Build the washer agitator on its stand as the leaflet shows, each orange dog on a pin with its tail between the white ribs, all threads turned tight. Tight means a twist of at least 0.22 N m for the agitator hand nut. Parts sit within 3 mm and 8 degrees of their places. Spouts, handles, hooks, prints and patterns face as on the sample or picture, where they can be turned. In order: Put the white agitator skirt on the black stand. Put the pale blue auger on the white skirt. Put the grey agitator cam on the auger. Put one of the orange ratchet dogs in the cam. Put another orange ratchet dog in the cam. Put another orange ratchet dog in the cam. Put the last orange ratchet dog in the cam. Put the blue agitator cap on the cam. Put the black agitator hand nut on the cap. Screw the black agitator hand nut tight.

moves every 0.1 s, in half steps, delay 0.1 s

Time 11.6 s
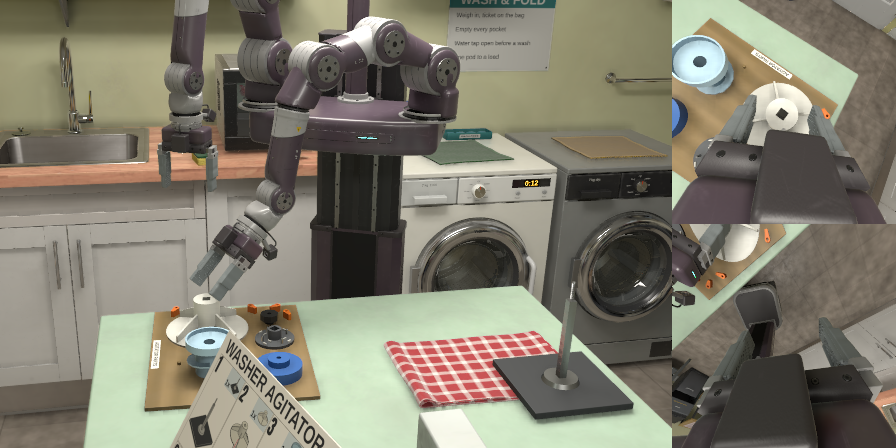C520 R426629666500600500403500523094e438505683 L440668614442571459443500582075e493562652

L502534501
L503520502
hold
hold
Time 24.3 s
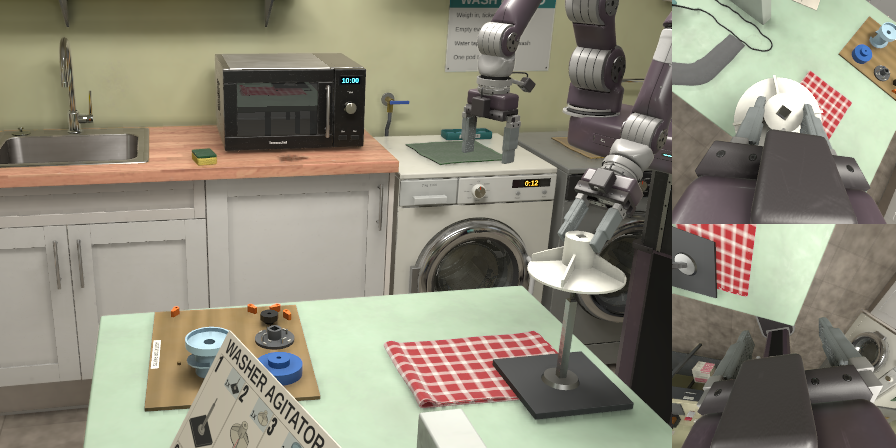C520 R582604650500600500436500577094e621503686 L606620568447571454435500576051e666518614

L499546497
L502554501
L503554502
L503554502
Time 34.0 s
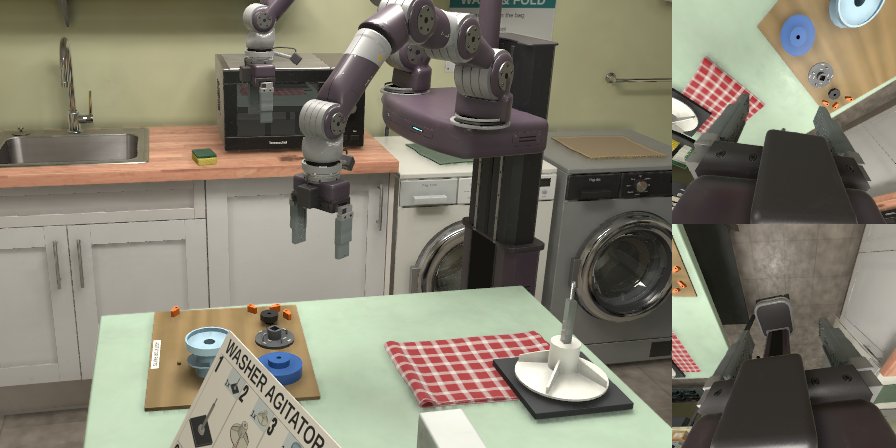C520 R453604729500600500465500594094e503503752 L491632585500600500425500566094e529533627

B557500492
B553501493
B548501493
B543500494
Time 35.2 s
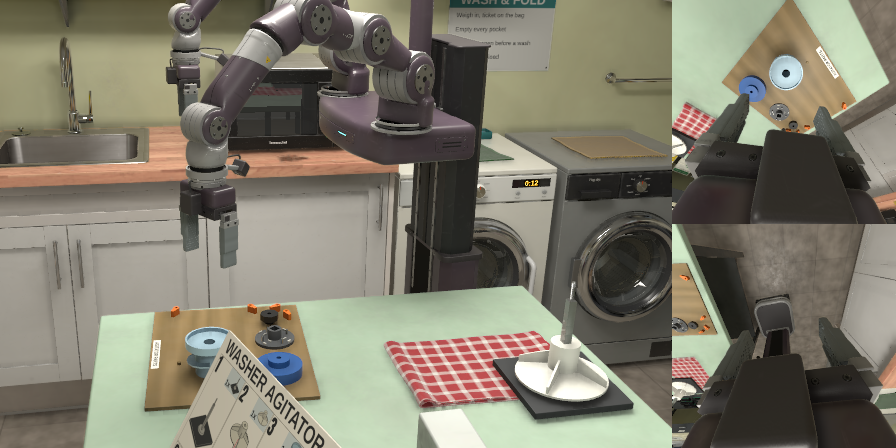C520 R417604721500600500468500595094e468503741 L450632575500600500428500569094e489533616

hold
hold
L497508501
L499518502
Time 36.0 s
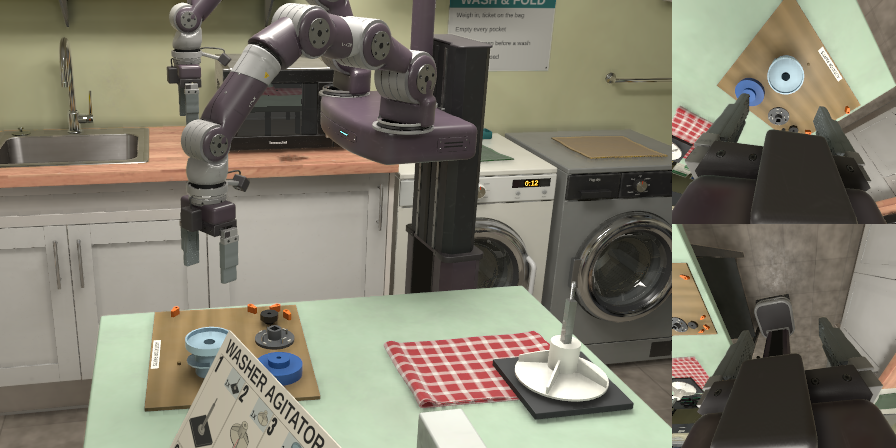C520 R417604721500600500468500595094e468503741 L449642576500600500428500569094e488539615

L493582503
L494574501
L498560503
L501546503
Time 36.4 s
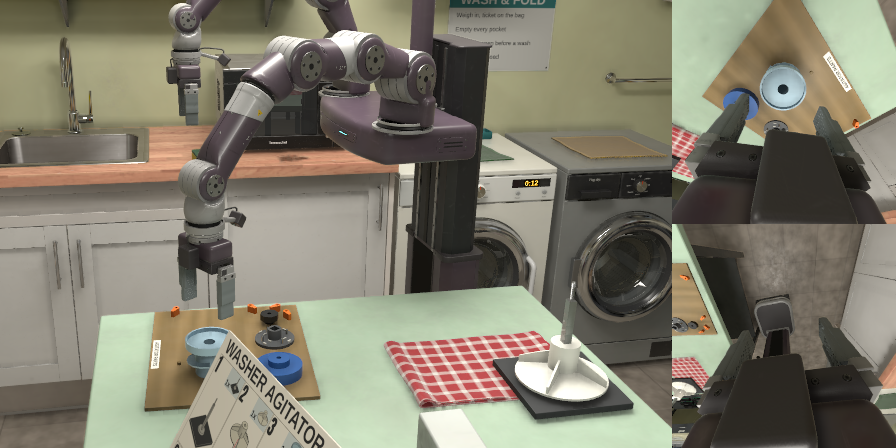C520 R417604721500600500468500595094e468503741 L448658576500600500428500569094e485552613

L501528503
L502516501
hold
L502500501
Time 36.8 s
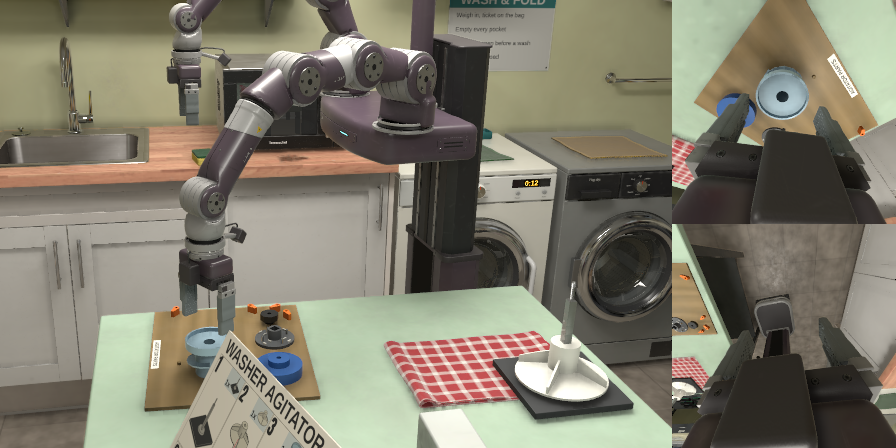C520 R417604721500600500468500595094e468503741 L448665576500600500428500569094e484559612

hold
L501498503
L501498503
L502508501
L504520500
L504534500
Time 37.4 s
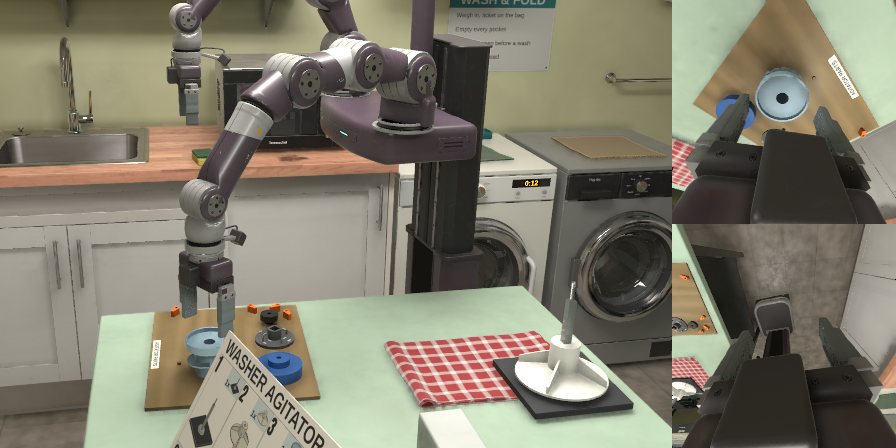C520 R417604721500600500468500595094e468503741 L448666576500600500428500569094e484560612

L503540502
L503534502
L502522501
L501510503
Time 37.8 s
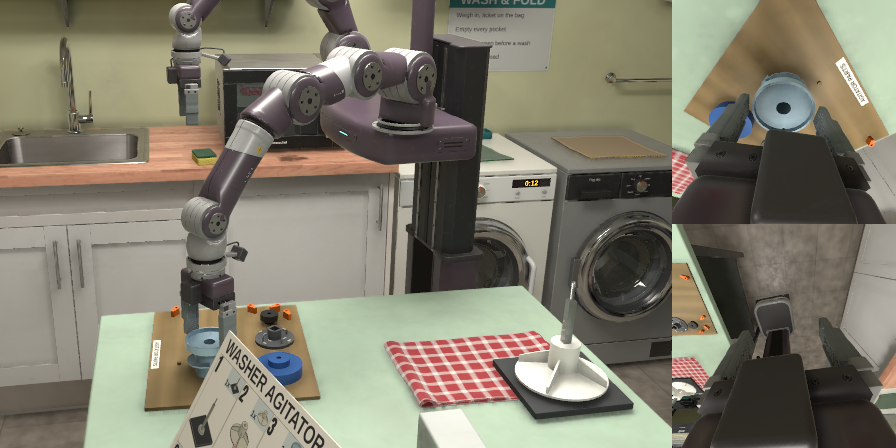C520 R417604721500600500468500595094e468503741 L448674575500600500428500569094e484569612

hold
L502498504
L503496502500500500460
L503496502500500500460
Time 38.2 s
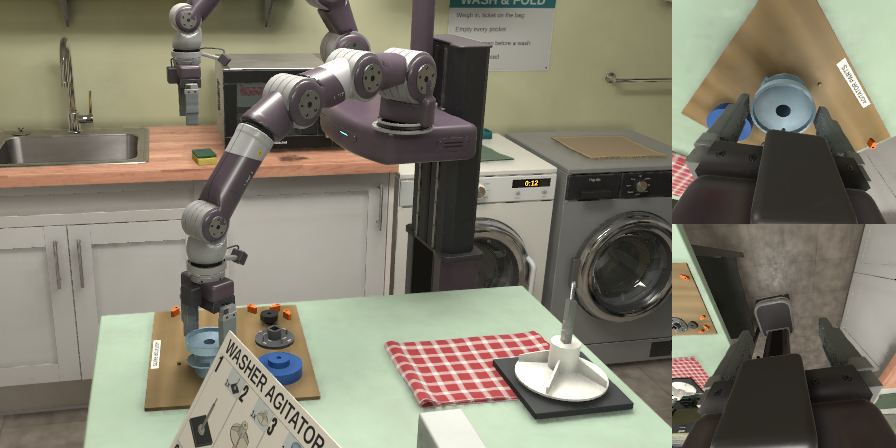C520 R417604721500600500468500595094e468503741 L448675575500600500428500569094e484569612

L501498503500500500460
L501498503500500500490
L501498503500500500490
L501498503500500500490
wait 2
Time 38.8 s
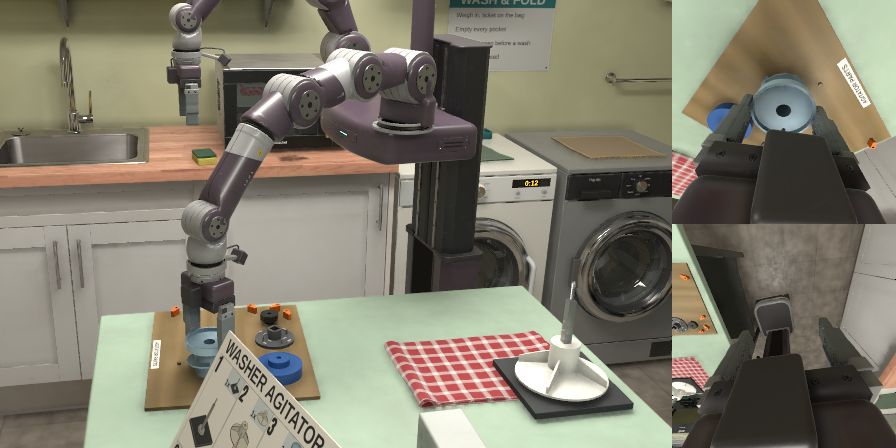C520 R417604721500600500468500595094e468503741 L448675575500600500428500569085e484569612

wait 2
L502486501
L503474502
L506452502500496500500
L518434502500490500500
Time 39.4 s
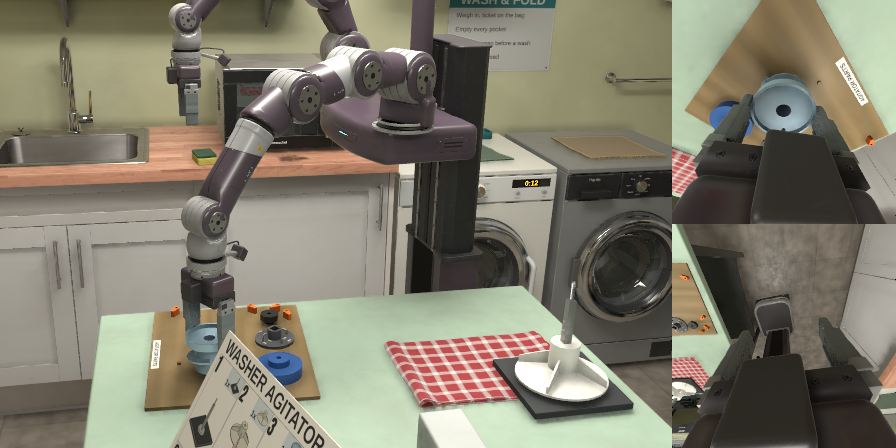C520 R417604721500600500468500595094e468503741 L449670575500600500427500568085e484564612

L550434496500484500500
L584448495500480500500
L603458492500478500500
L608460491501480498500
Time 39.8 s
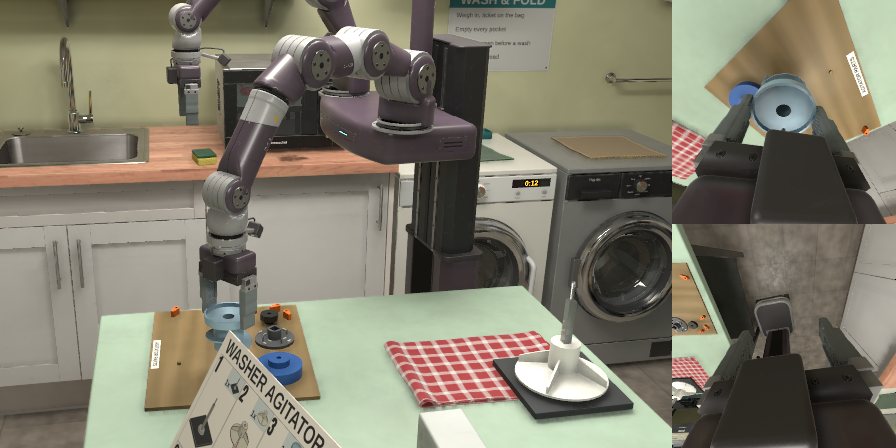C520 R417604721500600500468500595094e468503741 L460660574499600500420499560085e489552610

L606460490501480498500
L605460492501480498500
L605460492499478497500
L606462494499478497500
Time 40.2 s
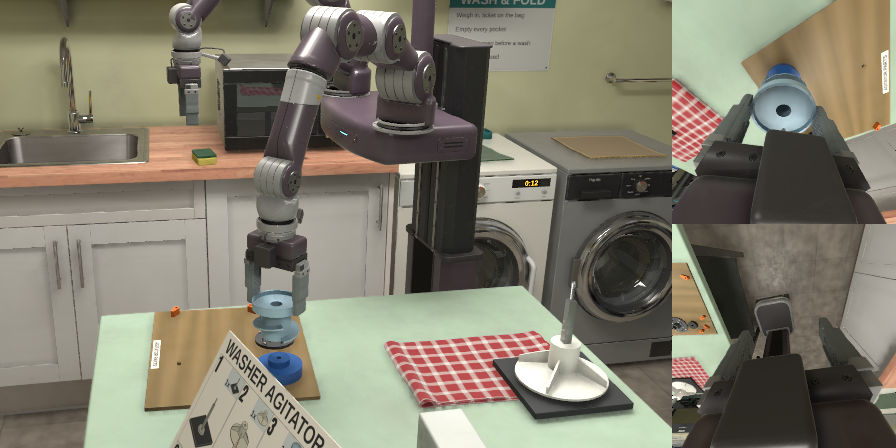C520 R417604721500600500468500595094e467503741 L484652572499600500411499546085e504536606

L607460493501480498500
L607460493501480498500
L606460490501480498500
L605462492500478500500
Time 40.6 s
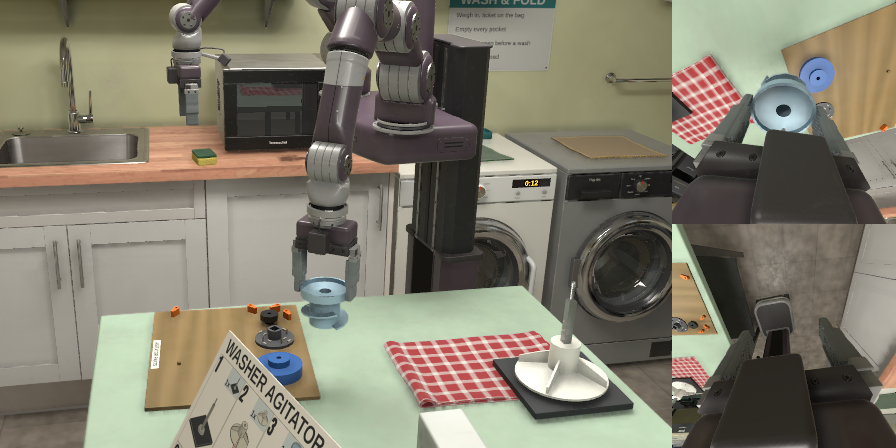C520 R417604721500600500468500595094e467503741 L505644569499600500405499532085e518527605

L605460492500478500500
L607460493499480497500
L605460492499480497500
L605460492501478498500
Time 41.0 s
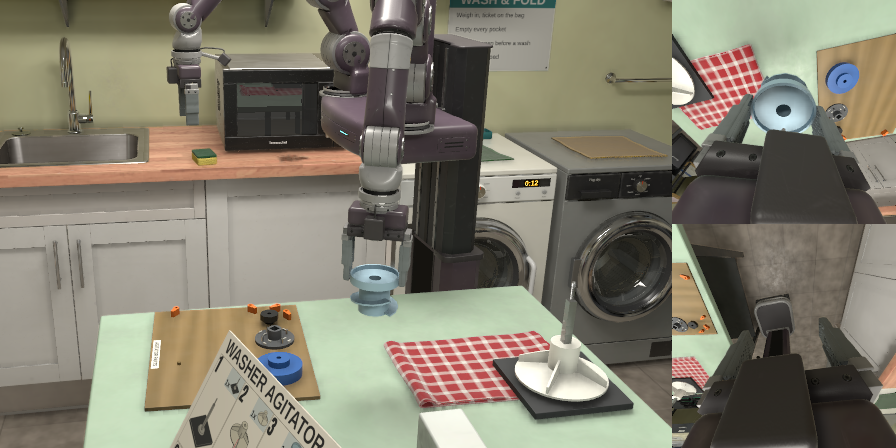C520 R417604721500600500468500595094e467503741 L524637568499600500402499520085e528522606

L607460493501478498500
L607460493499480497500
L607460493498480499500
L605460492500480500500
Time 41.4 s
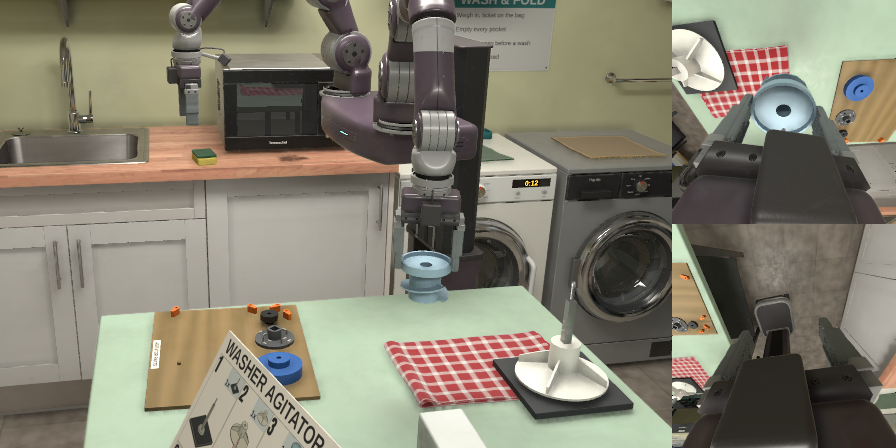C520 R417604721500600500468500595094e467503741 L545630565500600500400500505085e541517608

L607462493501478498500
L610464492501478498500
L611470490499480497500
L610476492498480499500
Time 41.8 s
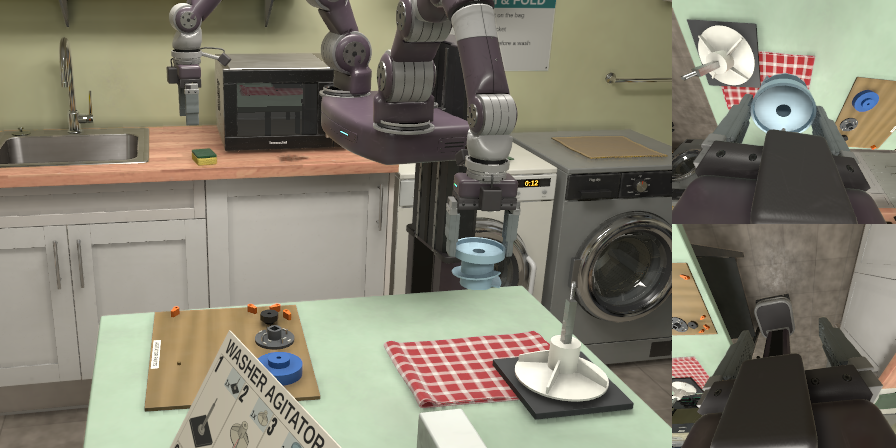C520 R417604721500600500468500595094e467503741 L569622563499600500401500488085e556516611

L604482491498480499500
L595488492501482498500
L577494495501486498500
L562496497498488499500
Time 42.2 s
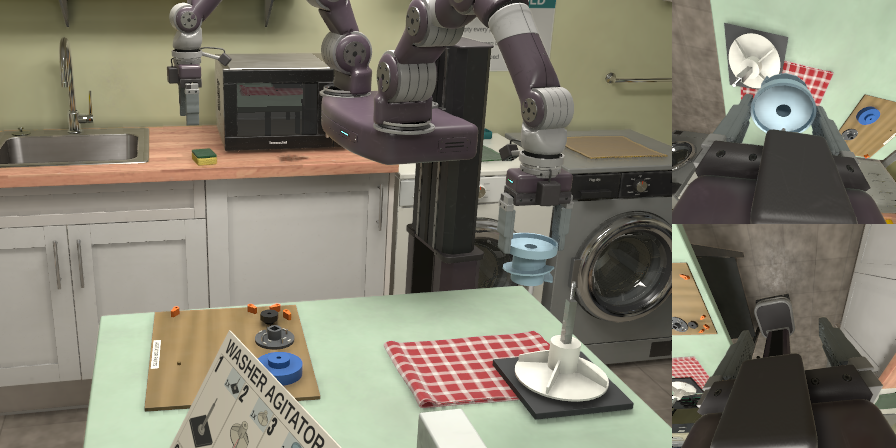C520 R417604721500600500468500595094e467503741 L588620561499600501403500476085e566519611

L542498498498492499500
L526498500
L512498500500498500500
hold
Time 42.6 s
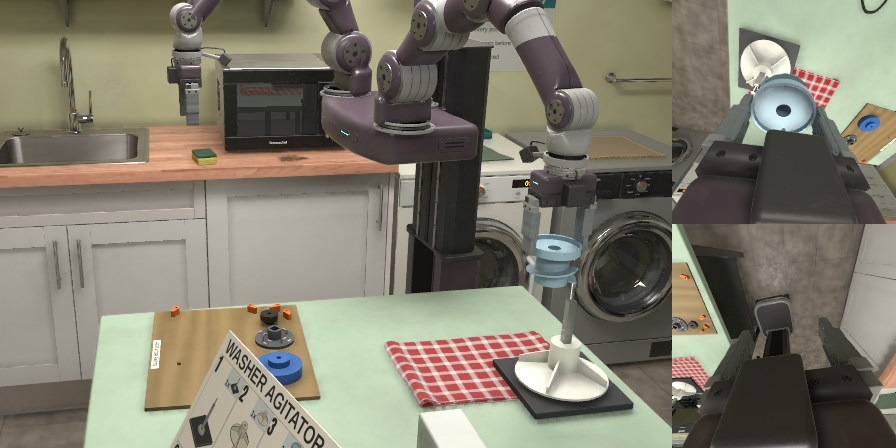C520 R417604721500600500468500595094e467503741 L594620560500600500404500472085e569521610

hold
hold
L508498510
L518500516
L533502526
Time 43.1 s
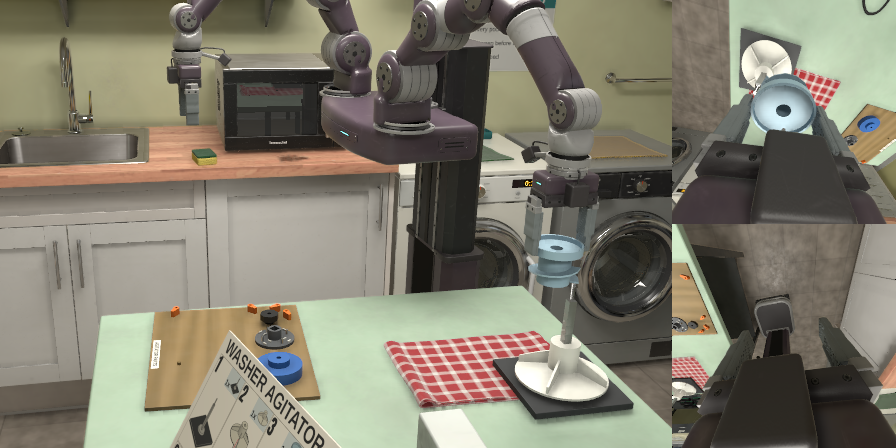C520 R417604721500600500468500595094e467503741 L596620561499600500404499472085e570521611

L545504534501500498500
L550510537
L548516533
L529532521
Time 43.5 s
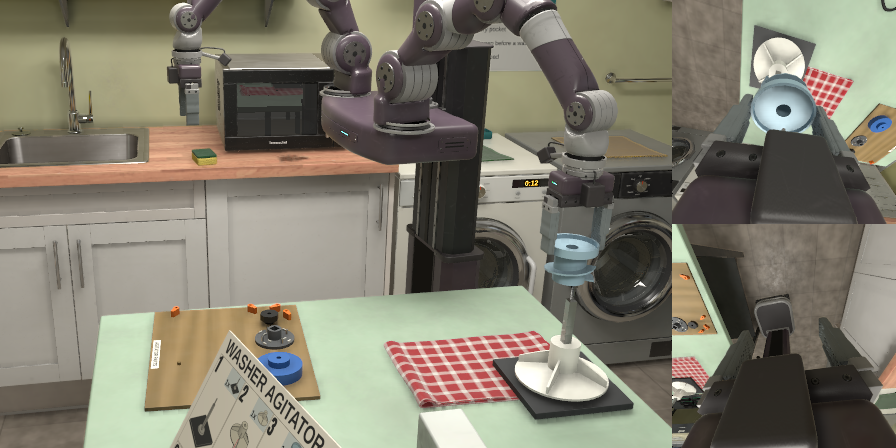C520 R417604721500600500468500595094e467503741 L606623568500600500404500472085e576522614

L511546509
L501554503
L499554502
L499554502
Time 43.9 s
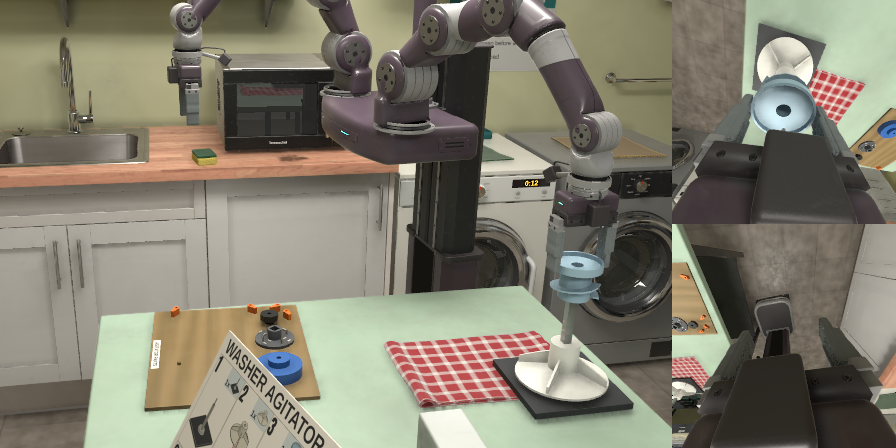C520 R417604721500600500468500595094e467503741 L607632569500600501404500472085e578527612

L501556503
L499554502
L499554502
L501546503
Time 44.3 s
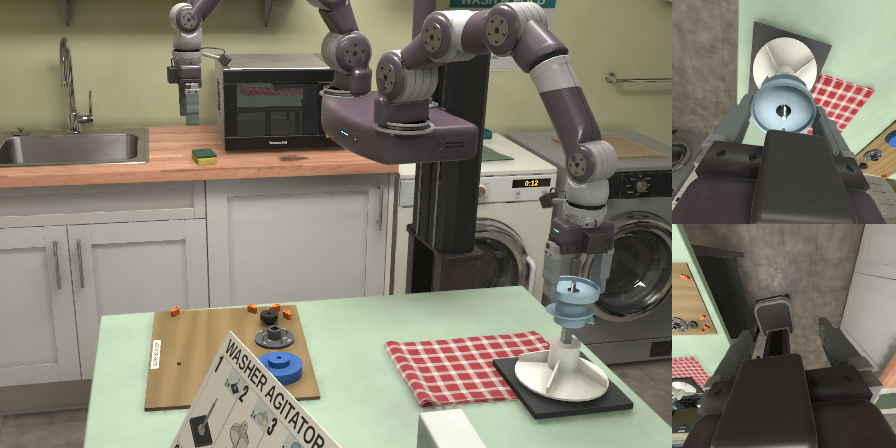C520 R417604721500600500468500595094e467503741 L607644569500600501404500472085e580535609

L502538501
L502526501
L502516501
L502506501
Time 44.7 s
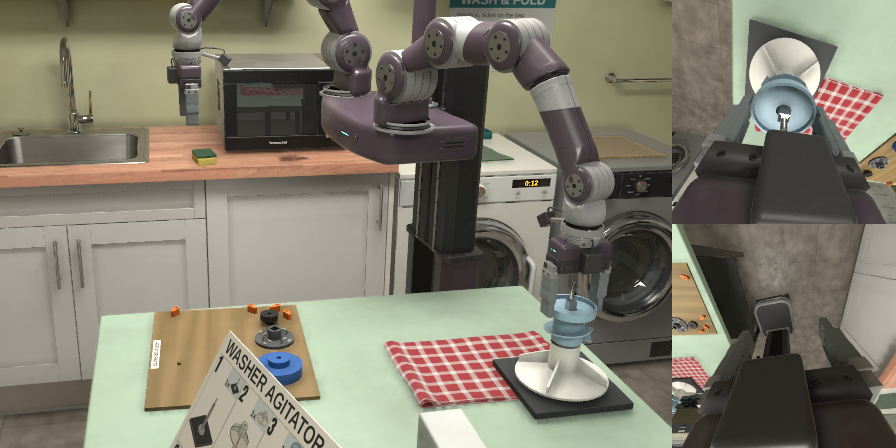C520 R417604721500600500468500595094e467503741 L607653569500600501404500472085e581542607

hold
hold
L500498500498500499510
hold
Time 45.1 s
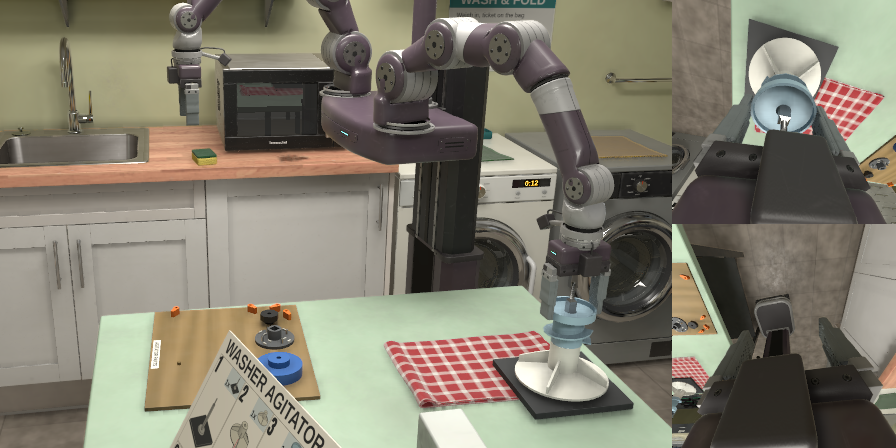C520 R417604721500600500468500595094e467503741 L607653569500600500404500472094e581543607

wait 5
L498498503
hold
hold
hold
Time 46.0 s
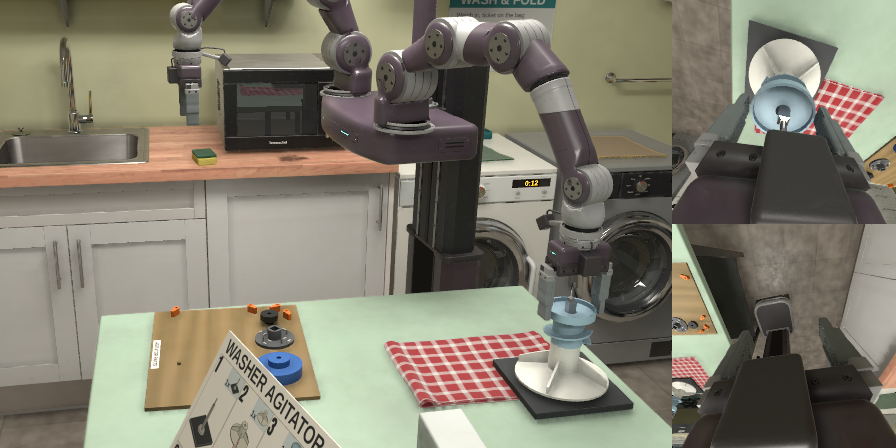C520 R417604721500600500468500595094e467503741 L607653569500600500404500472094e581542607

L501486503
L501472503
L501450503
L498430503
L490414505500506500500
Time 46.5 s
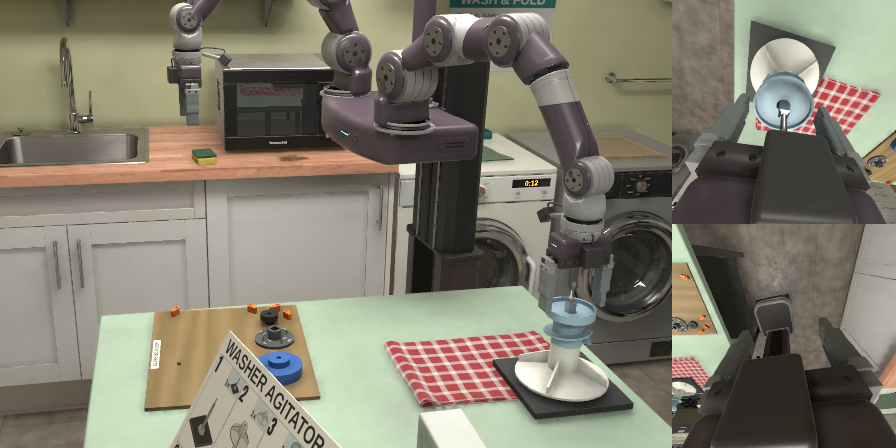C520 R417604721500600500468500595094e467503741 L607648569500600500404500472094e580538608

L475414510500514500460
L443442518502520501460
L410478525502524501460
L392502531502524501481
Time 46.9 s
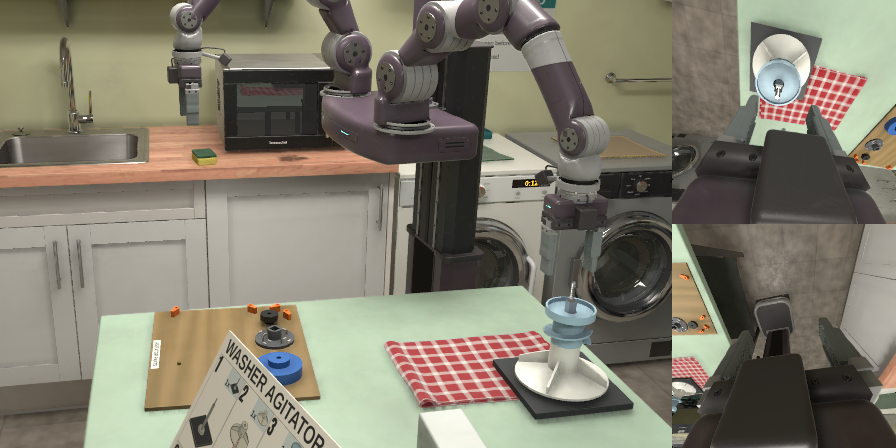C520 R417604721500600500468500595094e467503741 L599632571500600500402500482054e572523613

Re500502500 L392508531500524500500e448468495
L394514532500522500500
L394520532501522503500
L394528532501524503500
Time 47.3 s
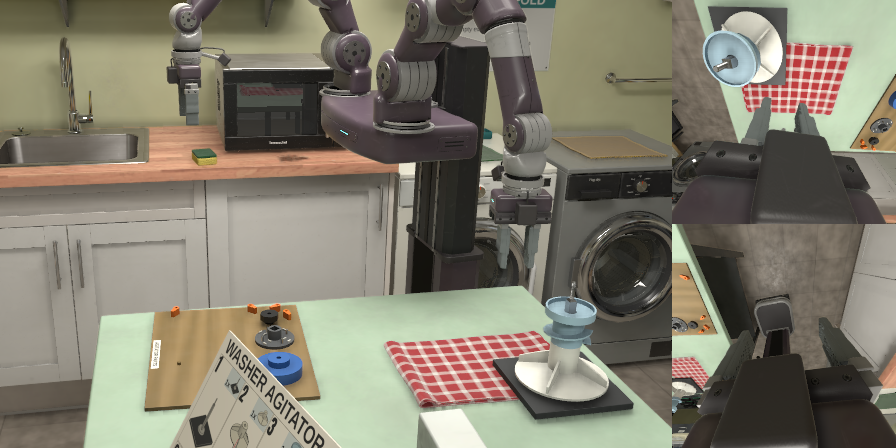C520 R417604721500600501468500595094e467503741 L577634577501600500400501499037e561517612

L397530531501524503500
L397532531500522500500
L397534531500522500500
L395536530499524502500
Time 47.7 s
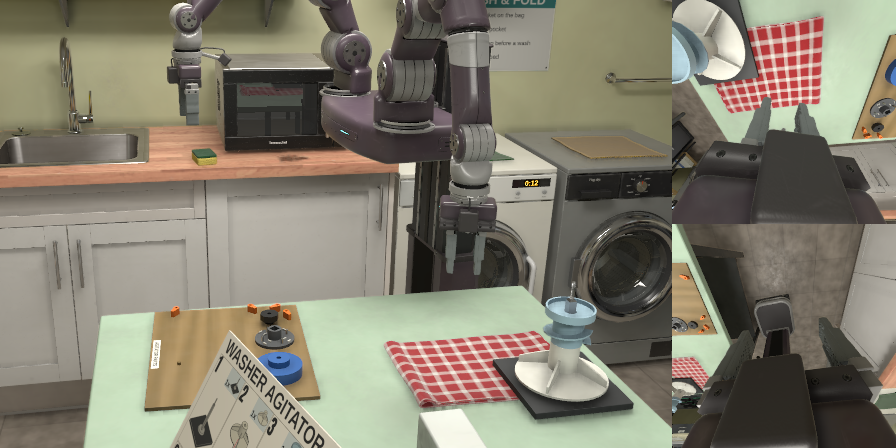C520 R417604721500600500468500595094e467503741 L558640583501600500401501513037e552518610

L396536533501524503500
L398534532501522503500
L397534531499524502500
L397534531499524502500
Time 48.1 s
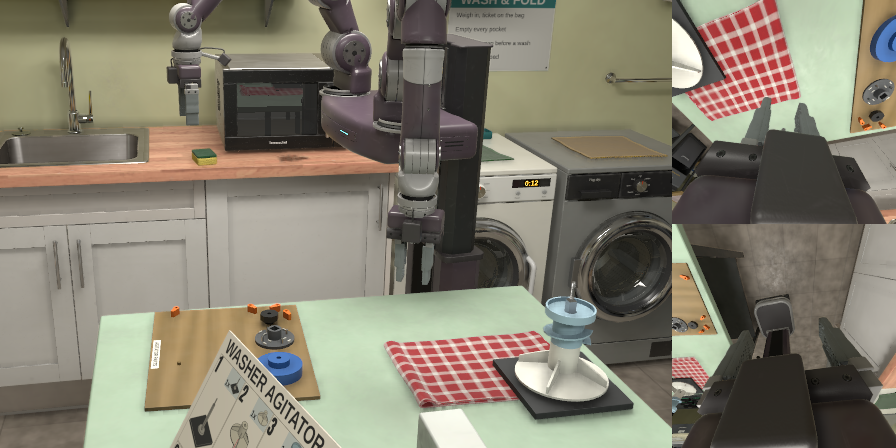C520 R417604721500600501468499595094e467503741 L537647589501600500404501529037e537522607

L397534531499522502500
L397534531499522502500
L396534533500524500500
L397534531500524500500
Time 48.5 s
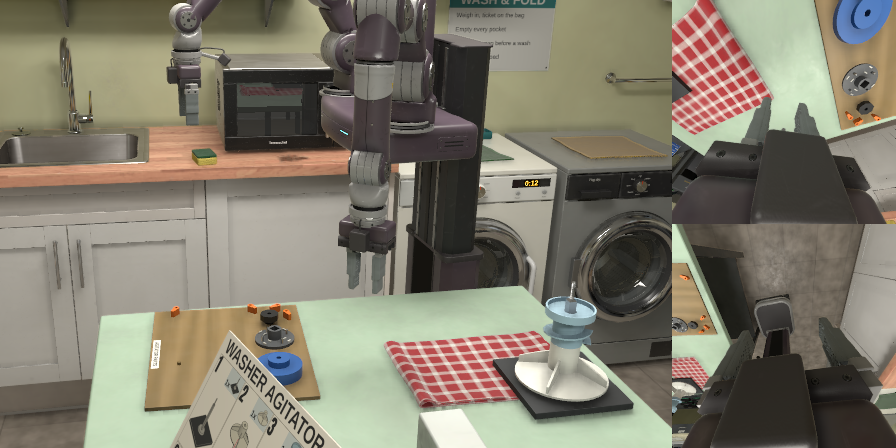C520 R417604721500600501468499595094e467503741 L513656595500600500411500546037e515530607

L396534533499522502500
L396534533499522502500
L397534534499522502500
L404534531501522503500
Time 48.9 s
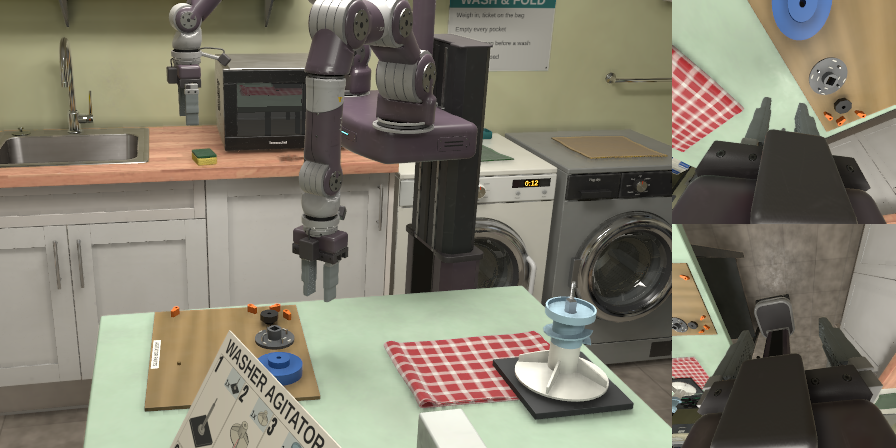C520 R417604721500600500468500595094e468503741 L495662600501600500418501558037e502535612

L415534529501520503500
L437538521499514502500
L461542513499508502500
R503498502 L481534507
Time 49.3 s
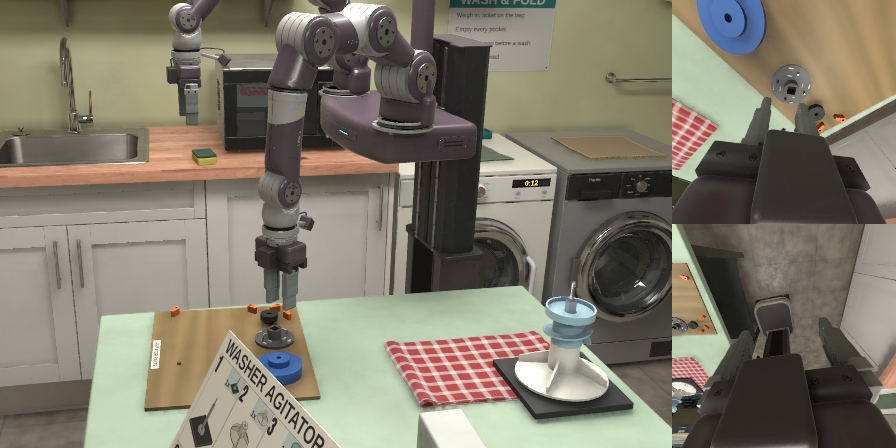C520 R417604721500600500468500595094e468503741 L477671606501600500427501569037e488546618

L493522503
L499510502499502502500
hold
hold
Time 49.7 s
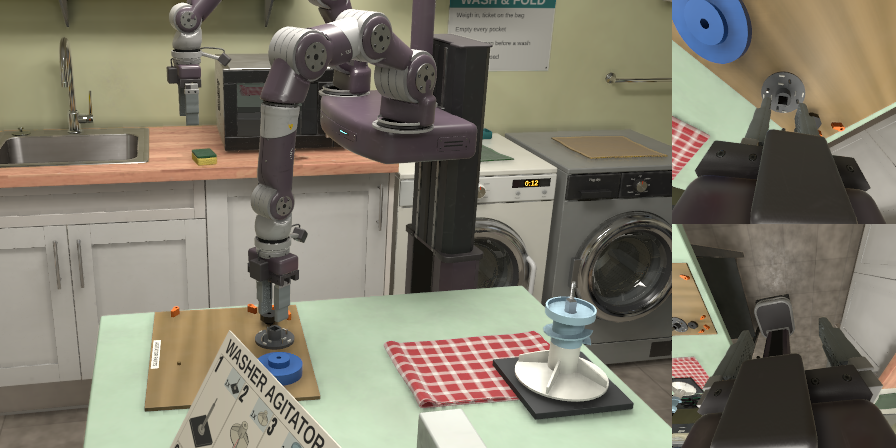C520 R417604721500600500468500595094e468503741 L475675606500600500428500570037e486549617

hold
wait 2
L503498499
hold
hold
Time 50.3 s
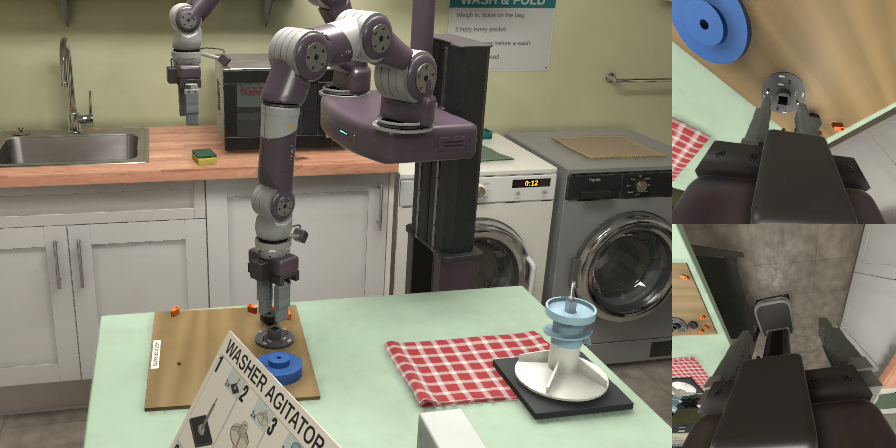C520 R417604721500600500468500595094e468503741 L475675606500600500428500570037e487549617

hold
L503500502500496500500
L503502502500492500500
L502504501500484500500
L502504501500480500500
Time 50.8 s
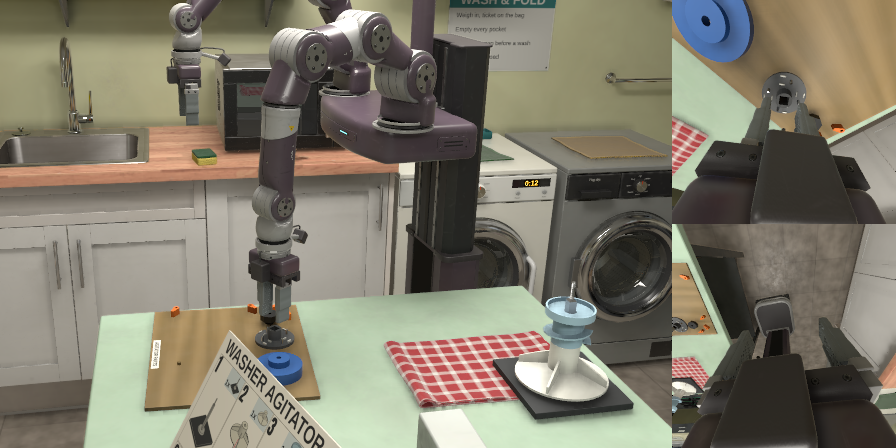C520 R417604721500600500468500595094e468503741 L475676606500600500426500567037e487550617

L502504501500476500500
L502506501500476500500
L502506504500476500500
L502506504500476500500
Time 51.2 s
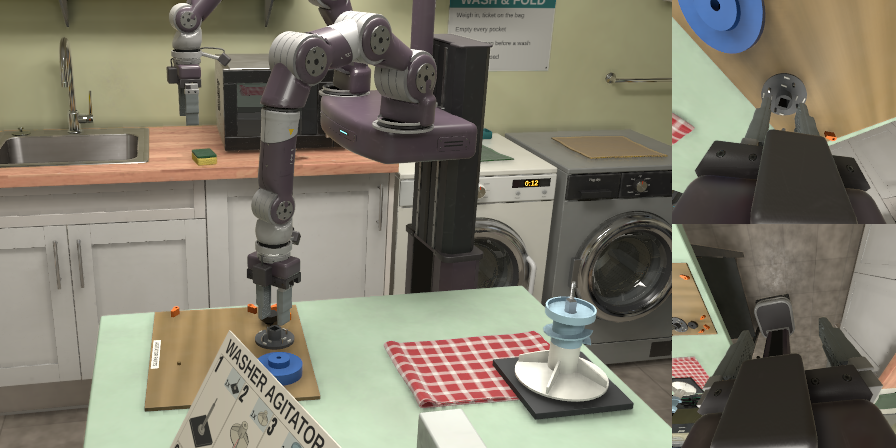C520 R417604721500600500468500595094e468503741 L475677606501600500414500551037e487551617

L503504502500476500500
L503506502500476500500
L502506501499476502500
L502506501499476502500
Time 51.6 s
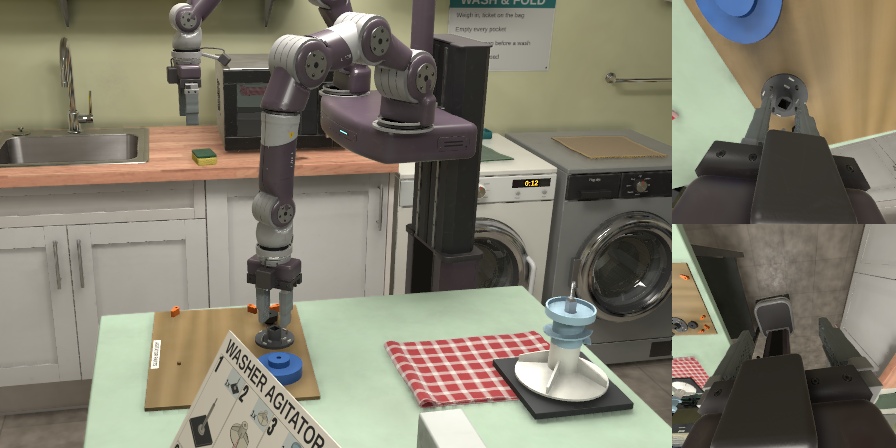C520 R417604721500600500468500595094e468503741 L476679606500600500407500535037e487553617

L503506502500476500500
L503508502500478500500
L502516501500484500500
L502524501500490500500
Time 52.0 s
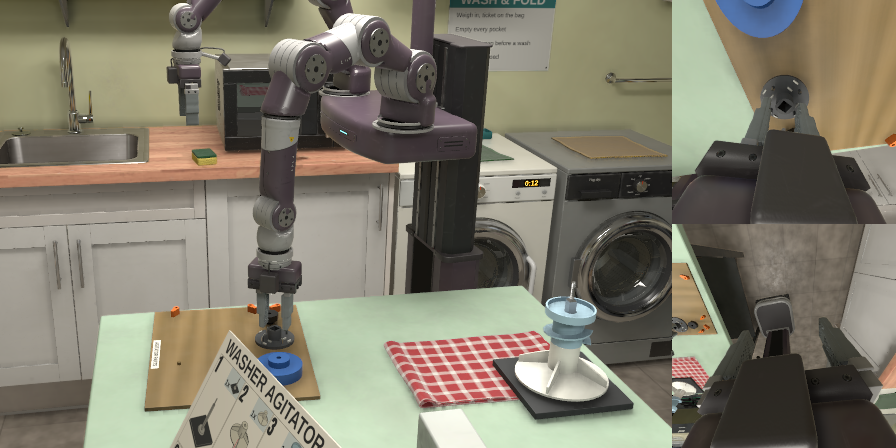C520 R417604721500600500468500595094e468503741 L476681606500600500402500522037e487554617

L502524501
L502518501
hold
hold
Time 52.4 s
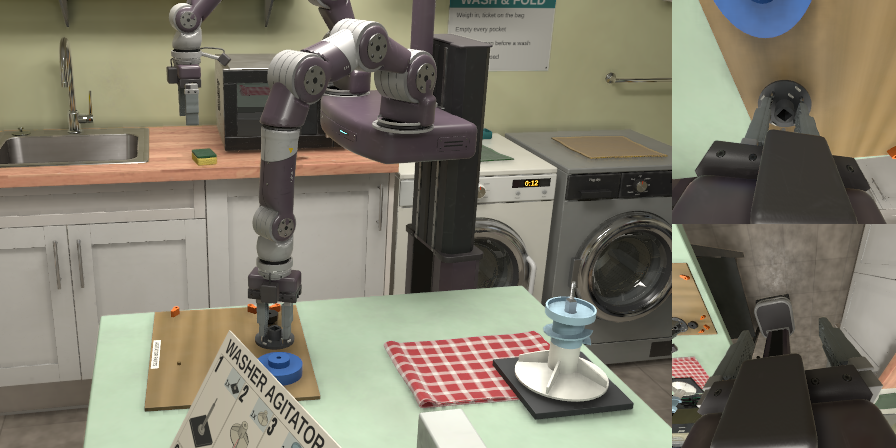C520 R417604721500600500468500595094e468503741 L476686606501600500402501519037e486559616

L501498503
L501498503500500500464
hold
L502498501
hold
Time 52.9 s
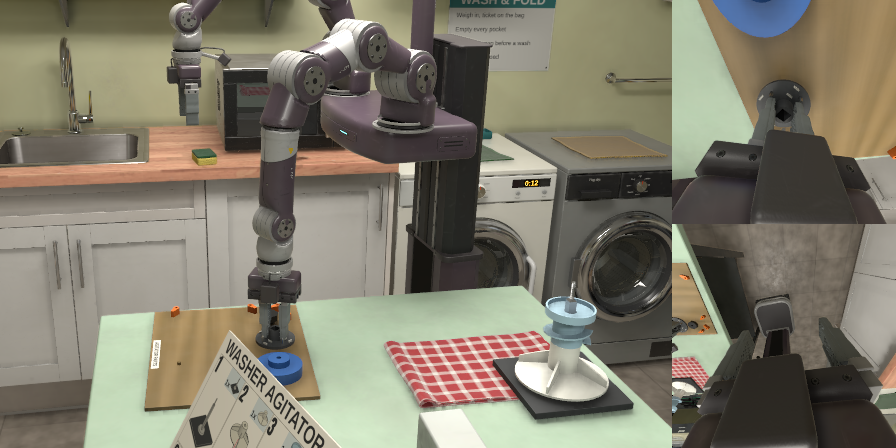C520 R417604721500600500468500595094e468503741 L476686606501600500402501519026e486560616

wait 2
L502488501
L503474502
L507450500499494502500
L518434497500488500500
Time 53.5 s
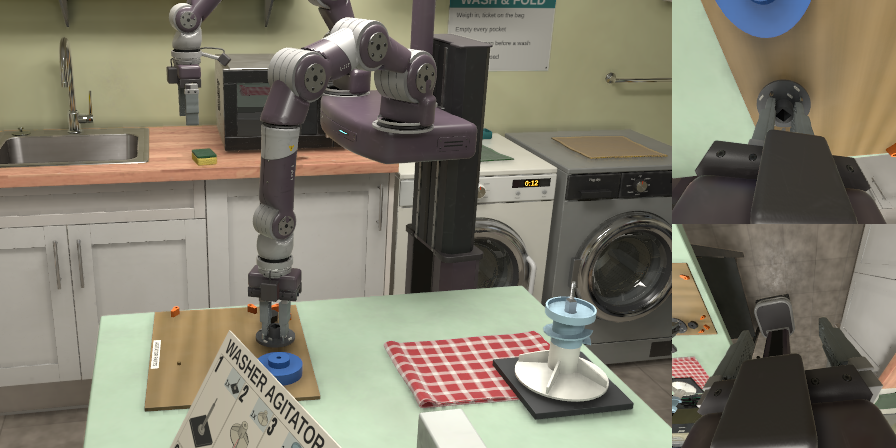C520 R417604721500600500468500595094e468503741 L476683606501600500402501519026e486557616

L551438488500484500500
L583448478500482500500
Re498504499 L601456472500480500500e568454458
L604458472501480498500
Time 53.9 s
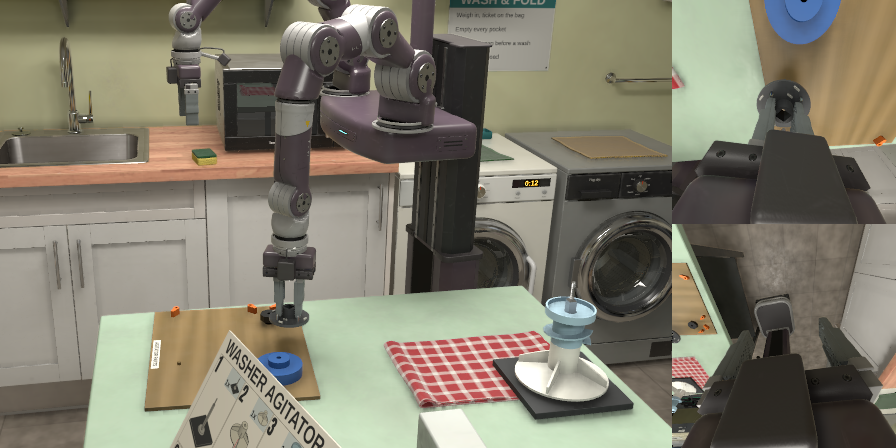C520 R417604721500600500468500595094e468503741 L488670603500600499400500507026e497543611

L604458472501480498500
L603456473501480498500
L603456473501480498500
L601456472500480500500
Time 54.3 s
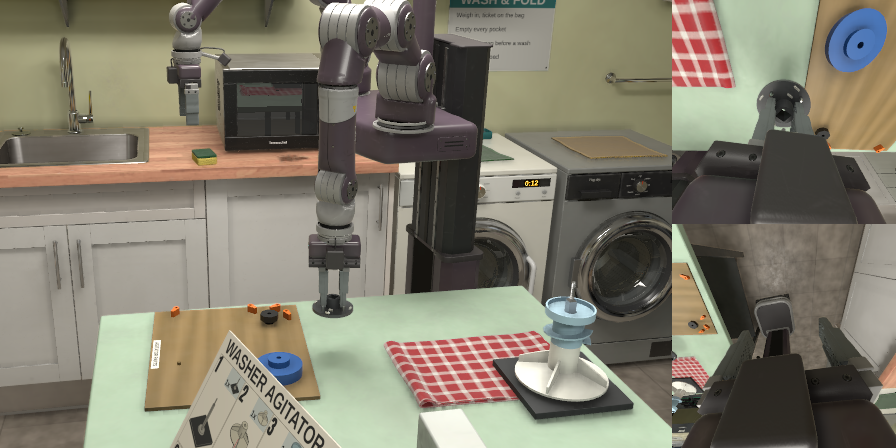C520 R417604721500600500468500595094e468503741 L506663598500600500400500495026e510536606

L602454471500480500500
L600454470500480500500
L602454468500480500500
L604456472500480500500
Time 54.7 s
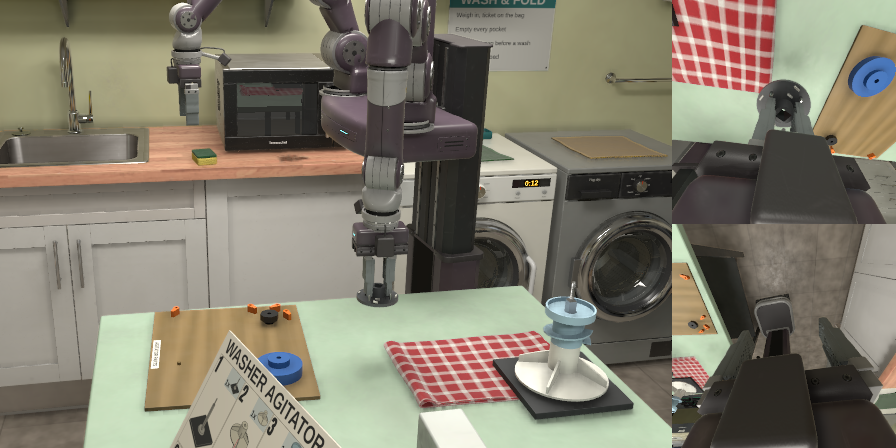C520 R417604721500600500468500595094e468503741 L527654592500600500402500481026e529528603

L606456473501480498500
L604456474501480498500
L604454474501480498500
L604456474500478500500
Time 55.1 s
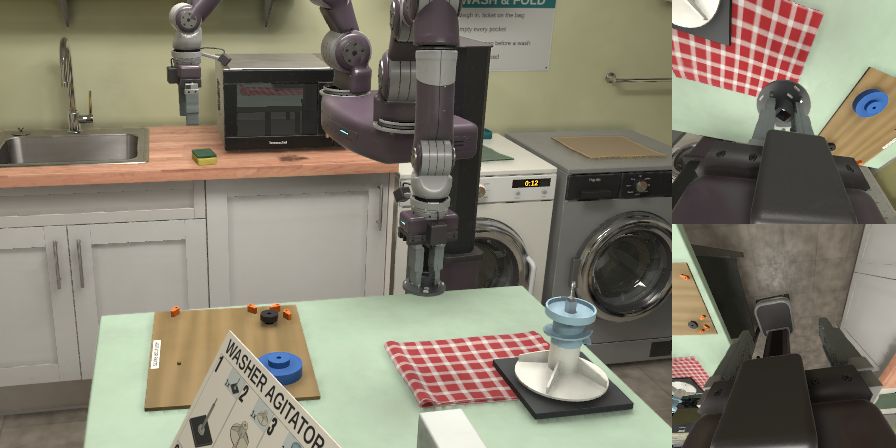C520 R417604721500600500468500595094e468503741 L550645585500600500406500465026e549520607

L603456473501478498500
L603456473499480497500
L606456473499480497500
L606458473500480500500
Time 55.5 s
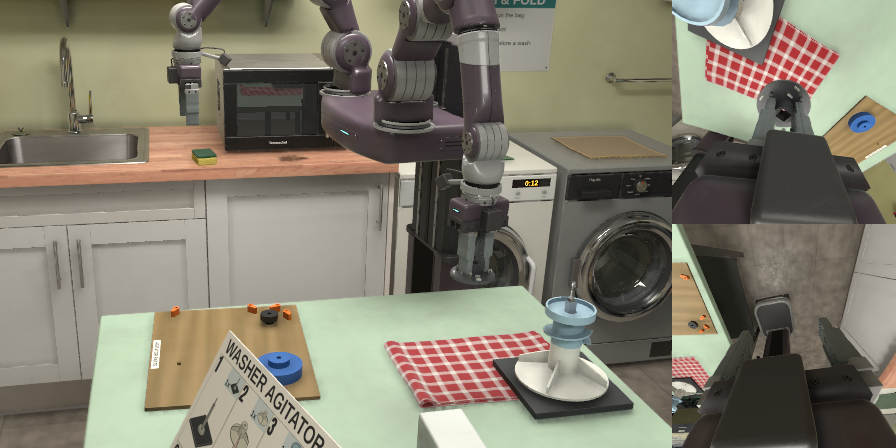C520 R417604721500600500468500595094e468503741 L568637580500600500412500453026e558517611

L606464473500480500500
L608472472499480497500
L603482473499480497500
L593490477499482497500
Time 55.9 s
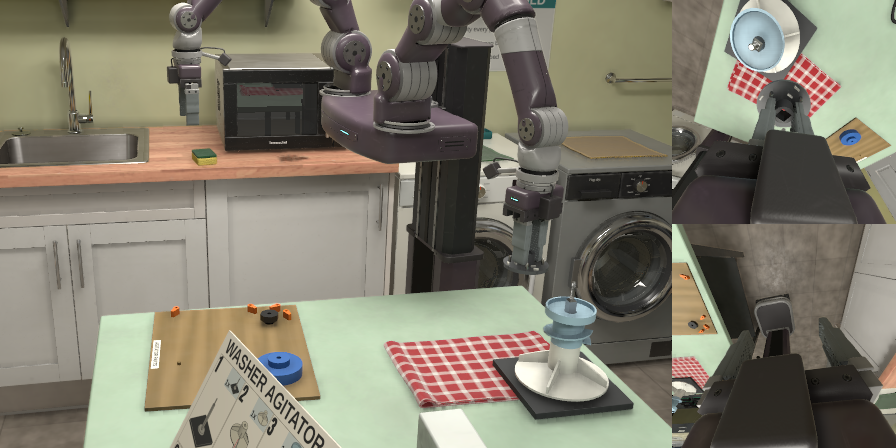C520 R417604721500600500468500595094e468503741 L589630574499600500419500441026e569519613

L576500482498486499500
L558508487498490499500
L533514493500494500500
L514514497
